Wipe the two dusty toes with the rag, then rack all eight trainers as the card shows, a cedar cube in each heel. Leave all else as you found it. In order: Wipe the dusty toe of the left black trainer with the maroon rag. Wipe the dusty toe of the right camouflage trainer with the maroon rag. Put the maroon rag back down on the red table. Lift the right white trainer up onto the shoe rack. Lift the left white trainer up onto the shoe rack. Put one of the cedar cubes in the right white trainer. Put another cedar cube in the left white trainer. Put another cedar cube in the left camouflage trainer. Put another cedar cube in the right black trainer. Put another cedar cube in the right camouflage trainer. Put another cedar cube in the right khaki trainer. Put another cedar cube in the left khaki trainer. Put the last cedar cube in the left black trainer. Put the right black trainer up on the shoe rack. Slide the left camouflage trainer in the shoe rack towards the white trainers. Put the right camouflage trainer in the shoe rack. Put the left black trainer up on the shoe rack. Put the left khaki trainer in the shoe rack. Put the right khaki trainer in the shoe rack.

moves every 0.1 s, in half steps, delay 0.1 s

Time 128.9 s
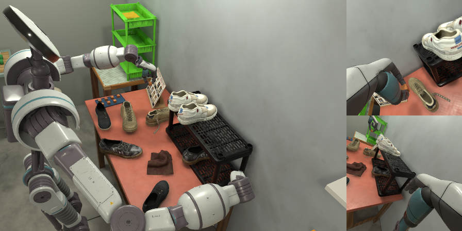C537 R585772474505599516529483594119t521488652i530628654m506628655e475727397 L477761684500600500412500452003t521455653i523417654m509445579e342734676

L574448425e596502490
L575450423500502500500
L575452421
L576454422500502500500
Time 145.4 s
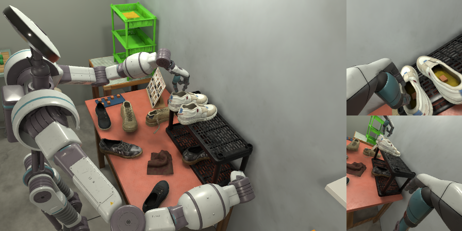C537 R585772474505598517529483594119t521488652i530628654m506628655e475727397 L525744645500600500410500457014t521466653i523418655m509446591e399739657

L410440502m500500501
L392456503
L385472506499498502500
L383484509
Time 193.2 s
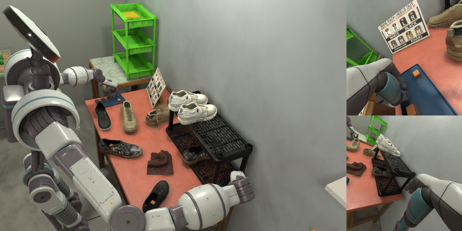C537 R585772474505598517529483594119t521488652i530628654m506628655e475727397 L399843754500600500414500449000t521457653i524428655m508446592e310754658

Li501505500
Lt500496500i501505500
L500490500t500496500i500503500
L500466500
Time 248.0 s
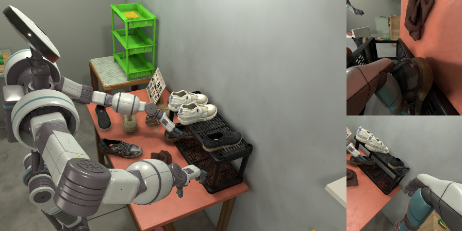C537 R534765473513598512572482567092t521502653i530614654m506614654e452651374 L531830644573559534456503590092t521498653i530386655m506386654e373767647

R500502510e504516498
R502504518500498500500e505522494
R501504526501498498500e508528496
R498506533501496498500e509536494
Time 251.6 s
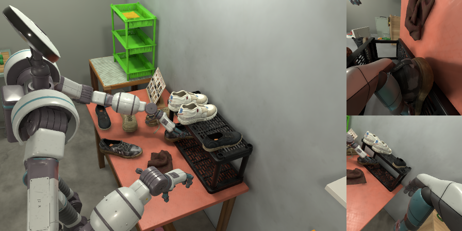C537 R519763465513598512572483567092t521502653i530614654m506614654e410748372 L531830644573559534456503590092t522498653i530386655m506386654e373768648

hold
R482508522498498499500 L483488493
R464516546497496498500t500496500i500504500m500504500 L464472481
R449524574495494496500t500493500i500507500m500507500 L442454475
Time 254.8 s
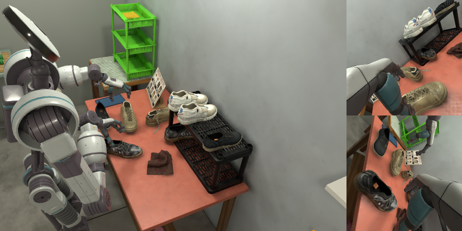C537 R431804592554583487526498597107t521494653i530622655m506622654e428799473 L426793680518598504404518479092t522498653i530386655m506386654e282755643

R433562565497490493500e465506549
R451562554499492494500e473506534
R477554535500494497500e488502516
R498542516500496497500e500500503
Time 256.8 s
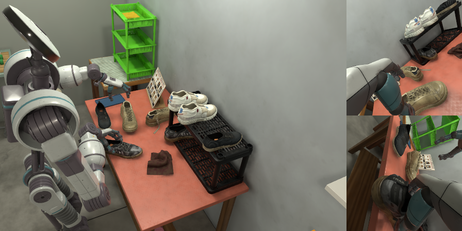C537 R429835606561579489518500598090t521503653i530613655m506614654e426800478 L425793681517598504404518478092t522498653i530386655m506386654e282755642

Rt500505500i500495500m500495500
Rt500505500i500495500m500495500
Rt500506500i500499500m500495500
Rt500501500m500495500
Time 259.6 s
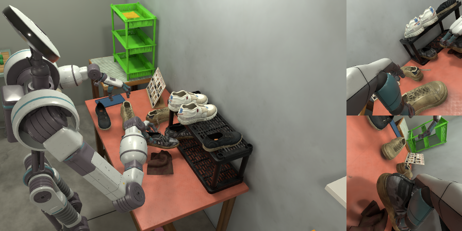C537 R489810603561579504494500600062t522516653i531597655m505600654e469776462 L425793681517598504404518478092t522498653i530386655m506386654e282755642

R612504499502464501500
R606508503502468501500t502536492i499477495m501487497
R593512505502472501500t503536492m501487497
R570514509502480501500t503536492i498477495
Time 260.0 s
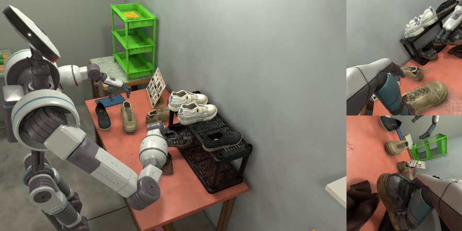C537 R514811604558579520466501594059t521517653i531596655m506599654e485759457 L425793681517598504404518478092t522498653i530386655m506386654e282755642

R549514508500486500500
R523512506t503536492m500487497
Ri499477495
Rm501486497
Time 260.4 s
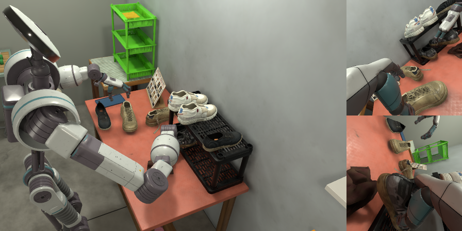C537 R525813605556579527456500590057t521519653i531595655m505598654e491750459 L425793681517598504404518478092t522498653i530386655m506386654e282755642

hold
hold
Ri498477495
R511506505501500498500
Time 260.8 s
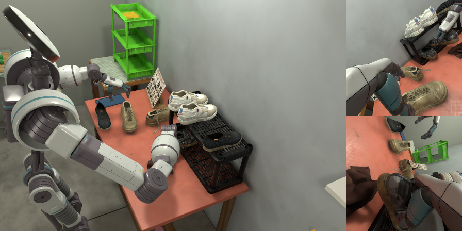C537 R525814605555579527456500590056t522519653i531594654m506597654e491750459 L425793681517598504404518478092t522498653i530386655m506386654e282755642

R528516516502498497500t503536492
R548530525505494494500
R566540535508490486500
R570546536507490483500m501487498
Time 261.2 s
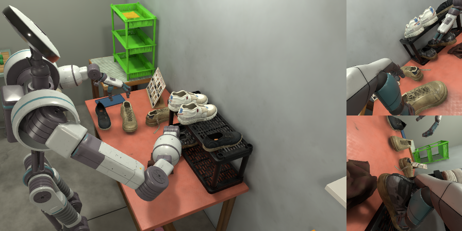C537 R530817608557577529454500589055t522520653i530593654m505596654e492750463 L425793681517598504404518478092t522498653i530386655m506386654e282755642

R564540531507494487500
R550530524503496492500i499477495
R535526516
R522524511t502530494i499482497m501490498
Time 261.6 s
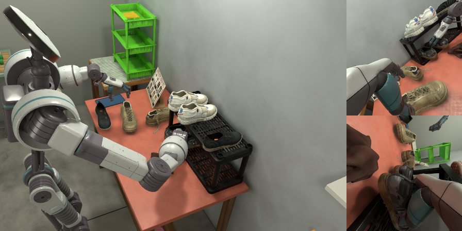C537 R543825615561571535450500587054t522520653i530593654m505596655e495747473 L425793681517598504404518478092t522498653i530386655m506386654e282755642

R511520505t500509500i499500501m500504500
R504514501t500483501i499521501m500520500
R501508498t500475500i500529500m500525500
Rt499472498i500528498m501524499
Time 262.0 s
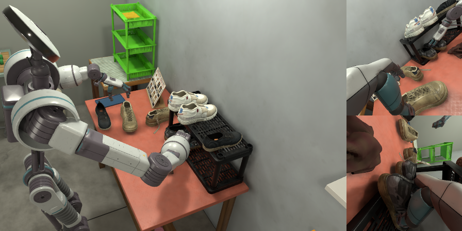C537 R546829617562570535450501586063t522517654i530598656m505602655e495745477 L425793681517598504404518478092t522498653i530386655m506386654e282755642

Rt499483498i500514498m500511499
Rt500495499i500503499m500503499
Ri500498500m500498500
hold
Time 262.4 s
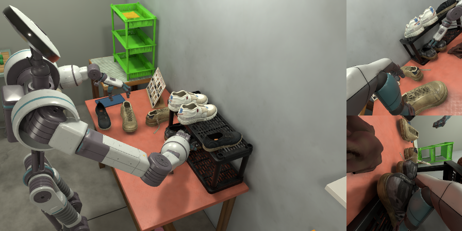C537 R546830617561571535450501586112t521492653i530624654m506624654e495746478 L425793681517598504404518478092t522498653i530386655m506386654e282755642

hold
hold
hold
R486484492 L478514506
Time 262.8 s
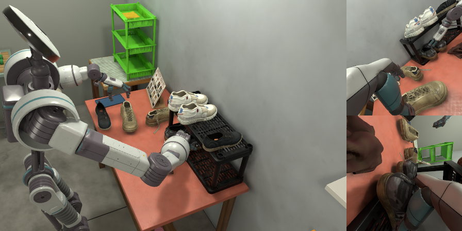C537 R546830617561571535450501586108t522493653i530622654m506622654e495746478 L425793681517598504404518478092t522498653i530386655m506386654e282755642

R468466482 L456528513500502500500
R451444469500504503500 L445534515499510502500
R441432462499510504500 L452526512499522502500
R444430447497520508500 L466518510500532503500
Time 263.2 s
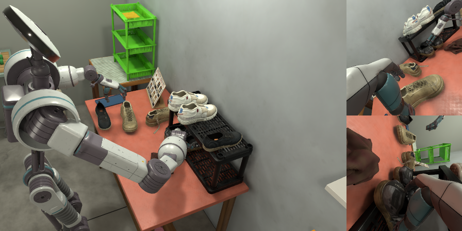C537 R539822612561571534451500587108t522493653i530622654m506622654e494748470 L417798683517598503403517482092t522498653i530386655m506386654e277753640

R454438437496530512500 L479514509500536503500
R468448428498538513500 L487510508500538503500
R476454424499540514500 L488508506500540503500
R483462421499538514500 L486508505500540503500
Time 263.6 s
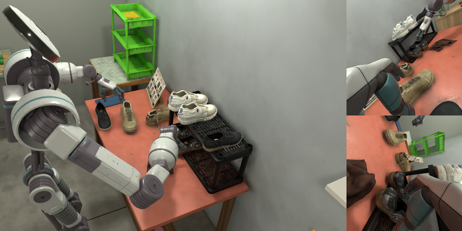C537 R530809599561577520471499596108t522493653i530622654m506622654e487756455 L412801685516599499402516508092t522498653i530386655m506386654e275744645

R486464423499538514500 L486506505499540504500
R491472424499538514500 L488510503499540504500
R494476426501538516500 L491508506500540503500
R498478427502538514500 L489510505500540503500
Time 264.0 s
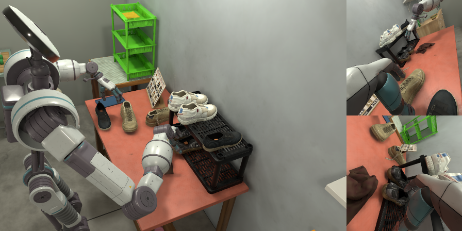C537 R527802582556583505497496600108t522493653i530622654m506622654e481760444 L409803685514599495408515536092t522498653i530386655m506386654e279741651

R500478428504538515500 L489506505500540503500
R503482428505538514500e480502459 L488508503501538506500
R506482427505538514500 L489508505502538504500
R507484429506538512500 L489508505502540504500
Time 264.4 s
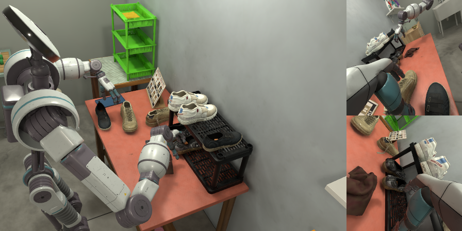C537 R527798567547588494524493597108t522493653i530622654m506622654e476762435 L407804686511599493421513560092t522498653i530386655m506386654e285740656

R510486428506538512500 L490508503500540503500
R510486428506538512500 L490508503502540504500
R513486428507538510500 L490508503502540504500
R514488429510538510500 L490508503502538504500
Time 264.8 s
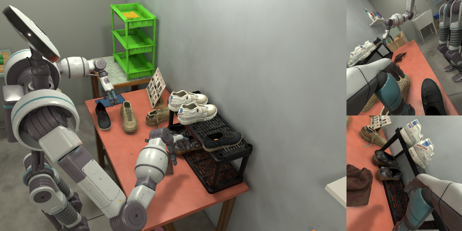C537 R528795554538592488547492588108t522493653i530622654m506622654e471762426 L405806687508599492438512578092t522498653i530386655m506386654e293739660

R516488427510538510500 L490508503502538504500
R517488426511538508500 L492508501503540502500
R517490426510538507500e479490458 L490508503503540502500
R518492424511538505500 L490508500503540502500
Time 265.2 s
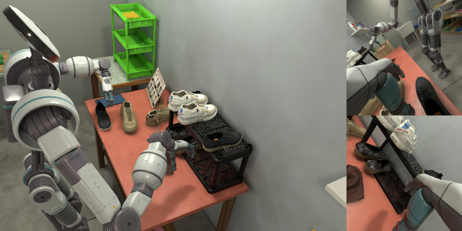C537 R531793537527595487572489569108t522493653i530622654m506622654e466762418 L402808687504600492466509593092t522498653i530386655m506386654e300740664

R521490424511538505500 L489508502502540504500
R519490422513536507500 L489510502503540502500
R520490421512536504500 L490508503503538502500
R523490418513538502500 L492508501503538502500e528494513
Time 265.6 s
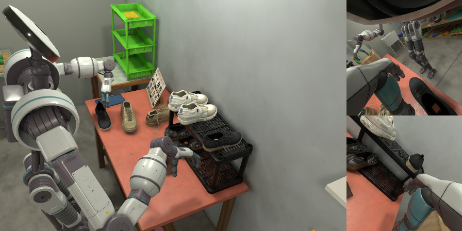C537 R535791521520598490588487547108t522493653i530622654m506622654e461759409 L400809688502600493493507599092t522498653i530386655m506386654e307740666

R521492416513538502500 L492508501503540502500e525478520
R522490412512538501500 L490508503502540501500e519470521
R520488408513538499500 L490508503503540500500e519470521
R520486408513536499500 L489508502503540500500e517474517
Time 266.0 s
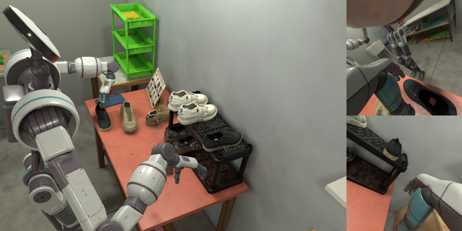C537 R539789504516599495597485520108t522493653i530622654m506622654e455757399 L398811688500600494521506598092t522498653i530386655m506386654e312737669

R516486413511532498500 L489508502504538501500e517472517
R513488428507526497500 L489508502503538500500e516482512
R507492446504518498500 L490508503503540500500e513482512
R504496471 L490510503502540501500e513480512
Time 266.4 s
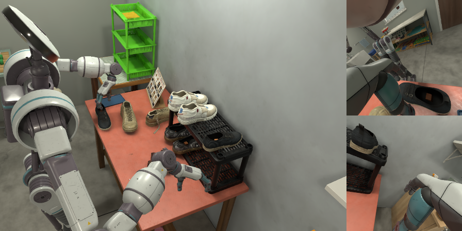C537 R542786489517599499599483500108t522493653i530622654m506622654e448752390 L396812689499600496544504590092t522498653i530386655m506386654e315732673

R501500491500504500500 L489512505503538500500e510484510
L490510503503538500500
R499500502500500500500 L487512501503540500500e505488506
L489514502503540500500e506480509
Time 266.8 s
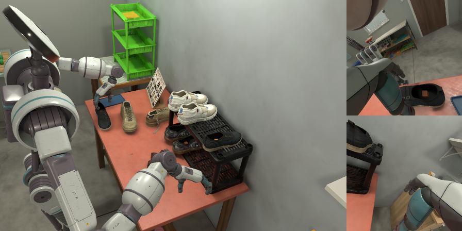C537 R542786485517599499598483495108t522493653i530622654m506622654e447751388 L393815690499600498570502571092t522498653i530386655m506386654e317729674

L489512505503538500500e503482507
L490514503501536498500
L492516501501534498500
L494512501501526498500
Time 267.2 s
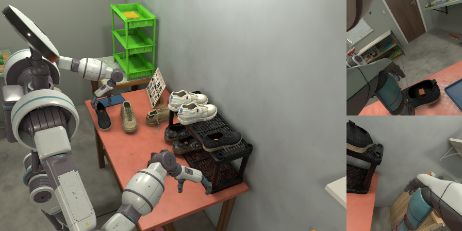C537 R542785485517599499598483496108t522493653i530622654m506622654e446750388 L391817690500600499585501553092t522498653i530386655m506386654e317726676

L497510500502518501500
L500504500502510501500
hold
hold
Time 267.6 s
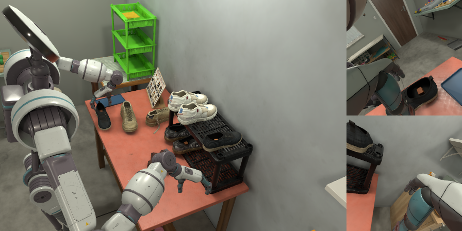C537 R542785485517599499598483496108t522493653i530622654m506622654e446750388 L391820690500600500592500540092t522498653i530386655m506386654e317726676

hold
L495530496
L493556493
L491572491
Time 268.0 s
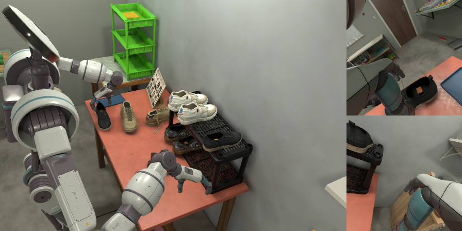C537 R542785485517598499598483496108t522493653i530622654m506622654e446750388 L390823690500600500592500540092t522498653i530386655m506386654e318727675

L497564498t500498500i500502500m500502500
L498554499t500495500i500505500m500505500
L500540500t500495500
L500520500t500495500i500505500m500505500
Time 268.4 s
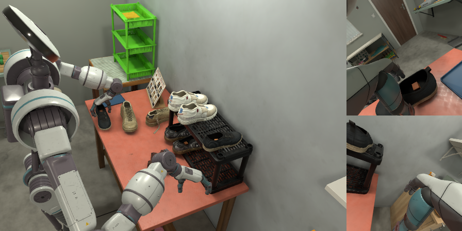C537 R542785485517599499598483496108t522493653i530622654m506622654e446750388 L389835689500600500592500540086t522496653i530389655m506389654e320733673

Lt500495500i500505500m500505500
Lt500495500i500505500m500505500
Lt500496500i500505500m500505500
Lt500496500i500505500m500505500
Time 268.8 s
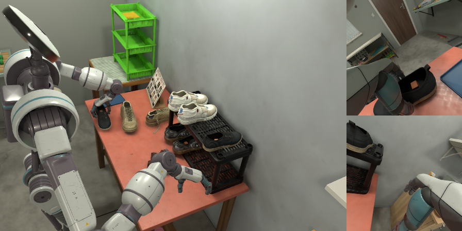C537 R542785485517598499598483496108t522493653i530622654m506622654e446750388 L389837689500600500592500540075t522490653i530395655m506395654e320735673

Lt500501500i500505500m500505500
Li500505500m500500501
Li500505500m500499500
Li500505500
L500502500t500496500i500502500m500502500
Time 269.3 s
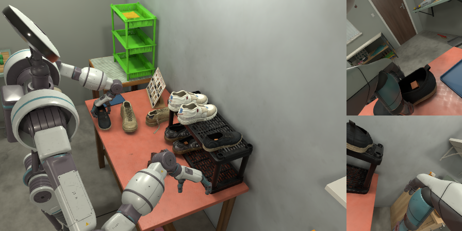C537 R542785485517599499598483496108t522493653i530622654m506622654e446750388 L389837689500600500592500540072t522491653i530401655m506397655e320734673

Lt500486499i500507499m500505499
Lt501476498i500512498m500508499
L500496500t501475498i500514498m500508499
L500476500t501474498i499517498m500510499
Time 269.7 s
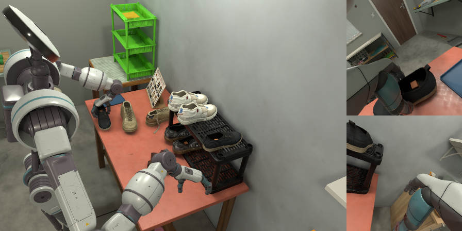C537 R542785485517599499598483496108t522493653i530622654m506622654e446750388 L389837689500600500592500540067t522488653i530403654m506399654e320735673

L502452497500498500500t501475497m500510498
L510428483498490499500i499517497m500510498
L520414465498482499500
L529408449500474500500
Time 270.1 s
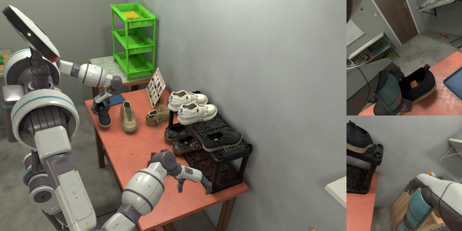C537 R542785485517598499598483496108t522493653i530622654m506622654e446750388 L390829688500600500591500542059t521484653i529406654m506402654e318731674

L539412437500470500500
L545418431497466500500t502476496i500517497m500510498
L549420429497464500500
L553422427496464499500
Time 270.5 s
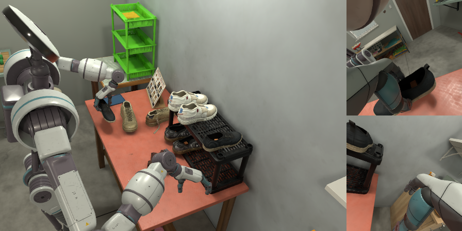C537 R542786485517599499598483496108t522493653i530622654m506622654e446750388 L398809675500600501579499562052t521480653i530409654m506406654e317727675

L553424427497462498500
L554424428498460499500e516498505
L557426428497460500500e521500505
L559428429496460499500t501478496i500516497m500508498
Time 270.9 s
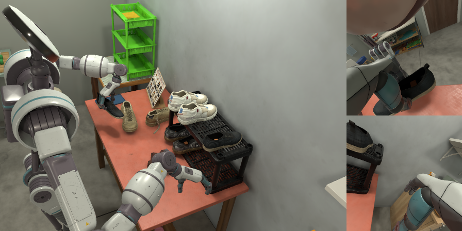C537 R542785485517598499598483496108t522493653i530622654m506622654e447750388 L409794660500600502559499580047t522477653i530412654m506409654e320727676

L560430430497460498500
L562428434498460499500
L562430434498460499500
L567432435497458498500
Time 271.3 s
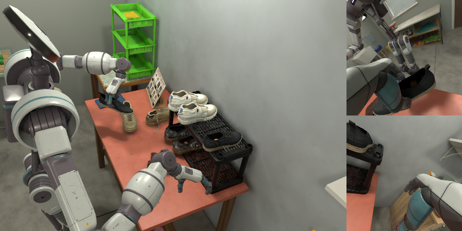C537 R542785485517598499598483496108t522493653i530622654m506622654e447751388 L421779646500600501535499594043t521476653i530414654m506411653e325728676

L567432435497458498500
L570432437497458498500t502478496i500515497m500508499
L572432438497460498500
L578430440497460498500
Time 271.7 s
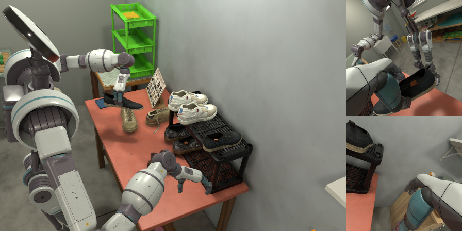C537 R542785485517598499598483496108t522493653i530622654m506622654e447751388 L433768635500600501510499599041t521475653i530415654m506411653e333731676

L581432443498462499500
L584434445498462499500
L586436446498464499500e577502496
L588438450498466496500
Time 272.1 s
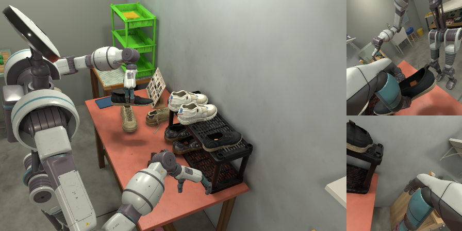C537 R542785485517598499598483496108t522493653i530622654m506622654e447751388 L448754623499600501483499599039t521474653i530416654m506413654e347733676

L593440454498468496500
L596444456498470499500
L600446461498476499500
L605450465500486497500
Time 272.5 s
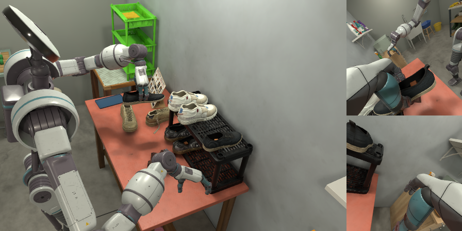C537 R542785485517598499598483496108t522493653i530622654m506622654e447751388 L469741613499600500460499591039t521474653i530416654m506413654e365733674

L607458469500494497500
L610464471
L612470475
L615476477
